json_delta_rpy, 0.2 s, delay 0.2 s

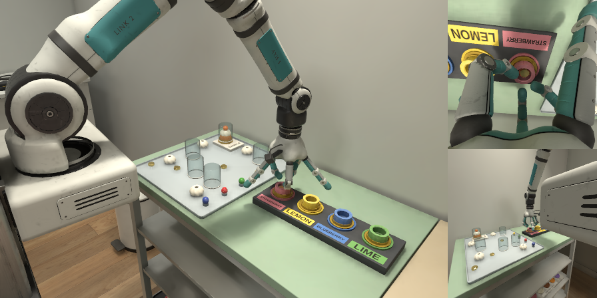R 606 -72 61, 0 0 -100, 64 76 0, 31, tips 0 -23 133, 109 -35 132, 13 19 133, -14 19 132, -112 -36 130. Base. Camera -27 -618 581, 54 71 -45, 80 -60 0

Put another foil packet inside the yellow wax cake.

{"arm": {"position": {"x": 0.3, "y": -0.4, "z": 9.1}, "index": {"index_x": -0.9, "index_y": 0.0, "index_z": 0.9}, "little": {"little_x": -1.0, "little_y": -0.2, "little_z": -0.7}}}
